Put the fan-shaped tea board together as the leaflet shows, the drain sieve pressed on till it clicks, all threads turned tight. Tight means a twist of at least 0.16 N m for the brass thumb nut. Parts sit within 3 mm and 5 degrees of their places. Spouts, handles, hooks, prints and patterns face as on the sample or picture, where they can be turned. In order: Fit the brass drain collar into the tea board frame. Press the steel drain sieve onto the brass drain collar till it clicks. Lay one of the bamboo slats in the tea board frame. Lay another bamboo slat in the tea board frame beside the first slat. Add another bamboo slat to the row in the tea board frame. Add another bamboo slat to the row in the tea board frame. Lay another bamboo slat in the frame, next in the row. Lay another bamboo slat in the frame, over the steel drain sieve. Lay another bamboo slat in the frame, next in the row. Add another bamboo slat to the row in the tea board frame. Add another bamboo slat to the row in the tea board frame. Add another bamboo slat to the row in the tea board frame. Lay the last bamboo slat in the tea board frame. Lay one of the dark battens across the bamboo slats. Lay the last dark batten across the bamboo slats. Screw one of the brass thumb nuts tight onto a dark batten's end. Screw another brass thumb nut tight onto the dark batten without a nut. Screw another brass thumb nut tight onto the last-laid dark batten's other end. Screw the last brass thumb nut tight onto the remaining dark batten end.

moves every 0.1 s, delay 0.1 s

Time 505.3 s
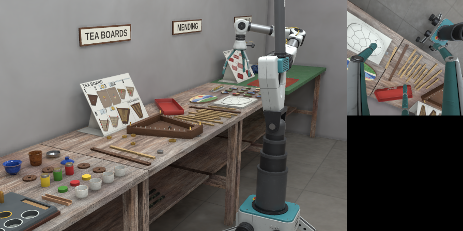C515 R600602908500600500455500411175t500404700i583548700m417548700e687547914

R500499498
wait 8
R498499497
R493502490t500506500i495497500m505497500
R488505482t500512500i490494500m510494500
R489505483t500512500i490494500m510494500
R493503488t500511500i491495500m509495500
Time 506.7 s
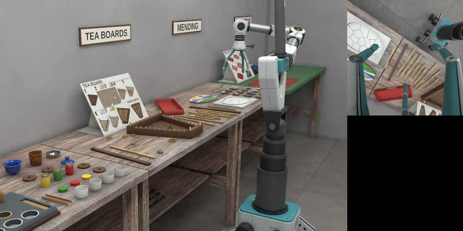C515 R598603905500600500455500411165t500411700i577544700m423544700e685543914

Rt500511500i490495500m510495500
Rt500511500i491495500m509495500
Rt500511500i491495500m509495500
Rt500511500i491494500m509494500
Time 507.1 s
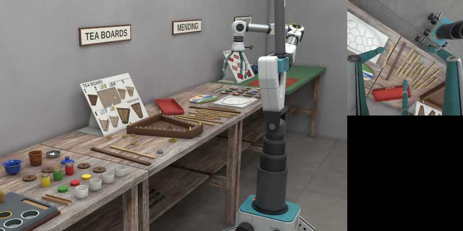C515 R597604903500600500455500411132t500428700i563537700m437537700e684541914

R500498499t500511500i491494500m509494500
Rt500511500i490494500m510494500
R500497498t500511500i490495500m510495500
Rt500511500i490495500m510495500
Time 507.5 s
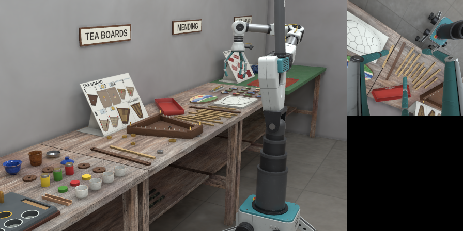C515 R597604903500600500455500411107t500441700i552530700m448530700e684541914

R500497498t500512500i490494500m510494500
Rt500512491i490494497m510494497
Rt500512480i490494487m510494487
Rt500512471i490494477m510494477
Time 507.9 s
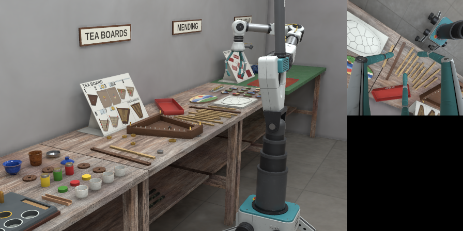C515 R597604903500600500455500411075t500458697i539523699m461523699e684541914

Rt500504487i492495473m508495473
Rt500503489i497499487m503499487
Rt500502498i500500501m500500501
Rt500501496i500500497m500500497 B500503501
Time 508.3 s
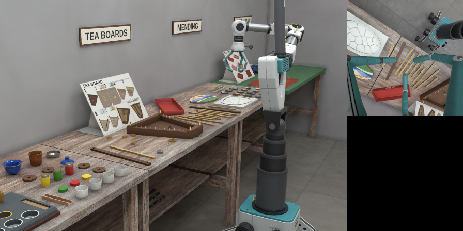C515 R597604903500600500455500411049t500468673i527515671m473515671e684541913

Rt500502501i495497496m505497496 B500511504
Rt500506498i491495493m509495493 B500524508
Rt500500498i501500498m499500498 B500537513
Ri504502499m496502499 B499548517
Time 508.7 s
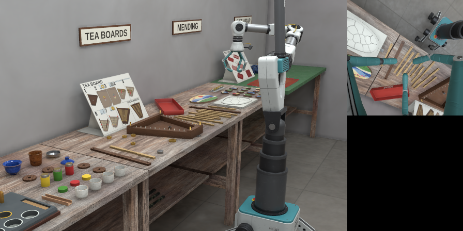C515 R592604898500600499456499410037t500474669i521512668m479512668e676539906

B499556520
B499561521
B499562522
B499560522
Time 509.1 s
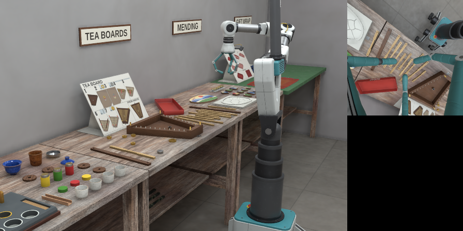C515 R576604874500600500461500408047t500470668i526515668m474515668e662538890

B499556521
B499549518
B499540515
B500529511
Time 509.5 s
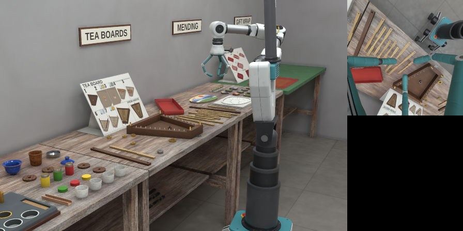C515 R559603847500600500467500406047t500470668i526515668m474515668e645540870

B500516506
hold
hold
hold
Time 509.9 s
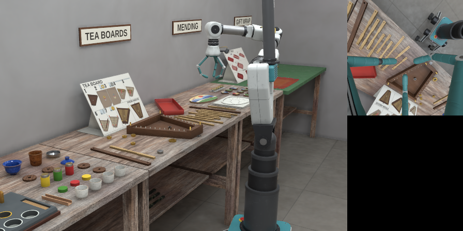C515 R554603838500600500469500405047t500470668i526515668m474515668e640542864

hold
hold
hold
hold
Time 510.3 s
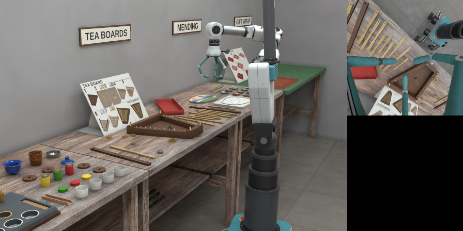C515 R555604840500600499469499405047t500470668i526515668m474515668e640541864

hold
hold
hold
hold
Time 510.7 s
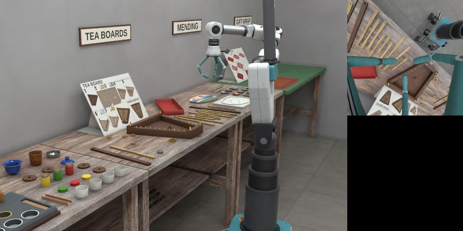C515 R555604839500600500469500405047t500470668i526515668m474515668e639540863

R500500499
R500503500499500501500
R501507501498500501500
R500511503496500501500
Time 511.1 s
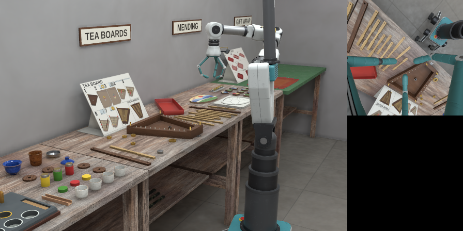C515 R555604839500600500469500405047t500470668i526515668m474515668e640541863

R499516503495500502500e505535509
R497520503494499502500e505540510
R495525501493498503500
R492529497492496503500e496556511
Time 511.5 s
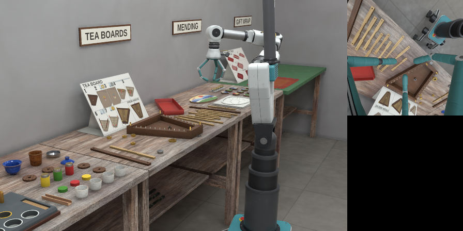C515 R554609840498600494469494405047t500470668i526515668m474515668e641550866

R487533493491494503500e489559511
R482536487491493503500e482561509
R476538480491491502500e474562508
R470538473491488503500e466560505
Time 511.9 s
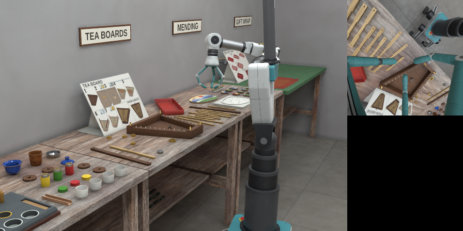C515 R551620838495599483475483405047t500470668i526515668m474515668e638569869

R465537465492485503500e456556502
R461535458493483503500e450551499
R459531451495480503500e443546496
R457527445497478503500e436540493
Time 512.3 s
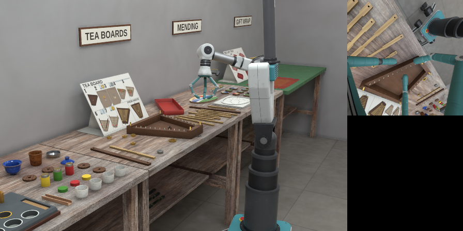C515 R540633828496596473490472404047t500470668i526515668m474515668e624591870

R456522440499476503500e431531490
R457517437502476504500e427524485
R460512436504475504500e427516482
R464508436506475505500e428508479
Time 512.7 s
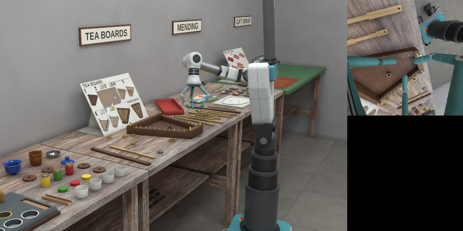C515 R526642808501595470517470406047t500470668i526515668m474515668e600603867

R467505439507475505500e431501477
R471503443509476505500e434494475
R475501448510477504500e439489474
R479500453511479504500e445486474
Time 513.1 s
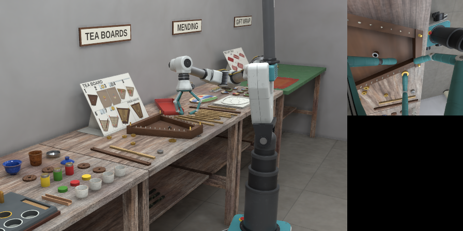C515 R514645786504598480548480414047t500470668i526515668m474515668e569603855

R483499459510481505500e453484475
R486498465510484505500e461484478
R489497472509486504500e468485481
R492497478508489503500e475486484
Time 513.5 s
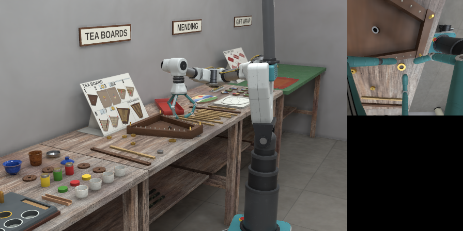C515 R508645775503600491564491424047t500470668i526515668m474515668e557599849

R494498484506492502500e482489488
R496498489504495502500
R498499494502497501500
hold
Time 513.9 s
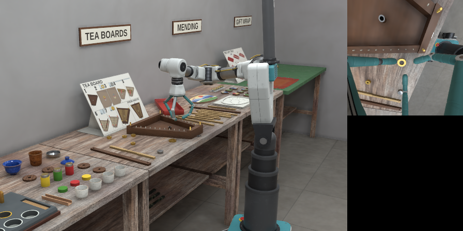C515 R505645769501600499573499431047t500470668i526515668m474515668e549595843

hold
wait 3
R501500498
hold
hold
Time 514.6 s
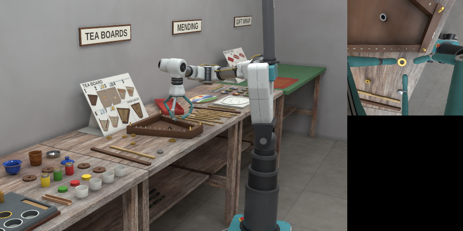C515 R505645769500600500573500432047t500470668i526515668m474515668e548595843

R501499498
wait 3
R496504493e497495499
R492511486e493490496
R487524480e489487493
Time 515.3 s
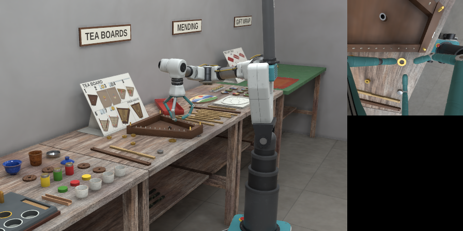C515 R505645768500600500573500432047t500470668i526515668m474515668e548595842

R486535478e488496489
R489541483
R493540488
R497532494
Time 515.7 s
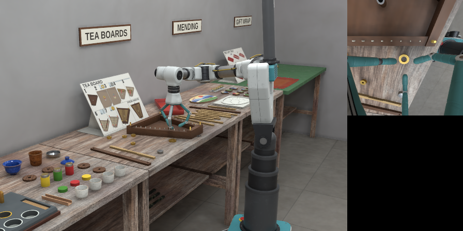C515 R501656762501600500573500432048t500470668i526515668m474515668e544593838

R500522497
R500512499
hold
hold
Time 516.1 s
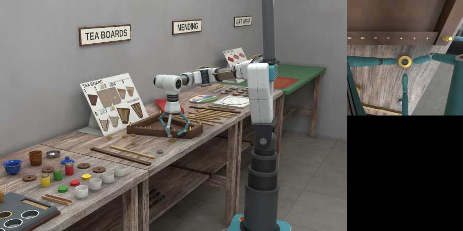C515 R500665761500600500573500432048t500470668i526515668m474515668e544597837

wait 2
R500500498
R499502498
R499504498
R498505499
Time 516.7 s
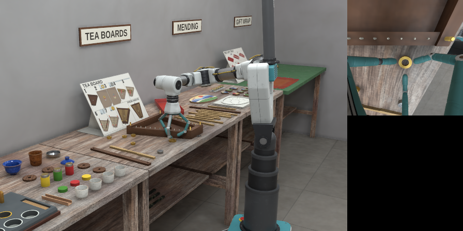C515 R500666761500600500573500432048t500470668i526515668m474515668e544597837

R498506499
R498506499
R499506499
R500506499
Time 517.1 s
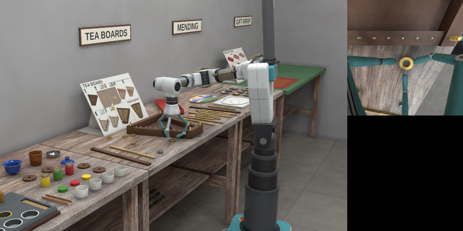C515 R499668761500600500573500432048t500470668i526515668m474515668e544598837

R501506499
R501505499
R501504499
R500503499
